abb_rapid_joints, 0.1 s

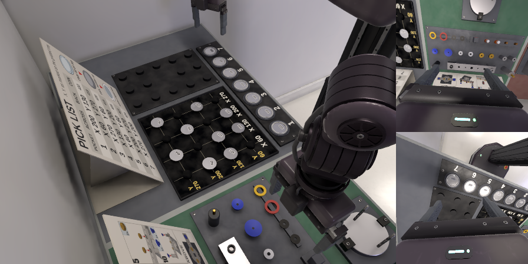R joints 58 110 -106 125 -44 -8 72, 194 -413 142, 0 12 -99, -42 90 11, 100. L joints 102 62 -117 113 -73 -1 139, 417 285 237, 0 0 -100, 0 100 0, 110. Torso joints 943. Base. Camera 658 396 742, -28 -55 -79, -88 47 -2
T_ROB_R: MoveAbsJ [58.5,109.6,-105.9,124.6,-44.3,-8.2,72.3], vmax, fine, tool0;
T_ROB_R: g_MoveTo 99.9;
T_ROB_L: MoveAbsJ [101.6,62.1,-116.7,113.0,-72.7,-1.3,139.4], vmax, fine, tool0;
T_ROB_L: g_MoveTo 110.0;
Set_torso [942.8];
Set_base [0.0,0.0,0.0];

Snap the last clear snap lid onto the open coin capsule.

Stop;
